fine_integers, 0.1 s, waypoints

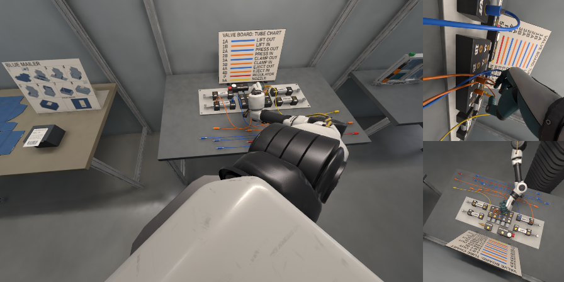R 293 -734 99, -25 -83 -50, 96 -27 -3, 11, tips 18 29 106, 17 65 108, 6 44 74, -10 40 67, -21 39 59. Base. Head -45 60. Camera 38 -54 695, 35 -35 -87, -71 -71 0
29279,-73393,9896,18261,14152,-10853,1086,1760,2888,10622,1743,6549,10783,615,4400,7361,-1001,4035,6715,-2145,3911,5912,0,0,0,-7837,10468

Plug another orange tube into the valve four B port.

30459,-68025,14498,16532,13983,-12001,1064,1822,2861,10707,1676,6633,10733,621,4393,7472,-1000,4012,6633,-2080,3948,5834,-4,-13,2,-7791,10449
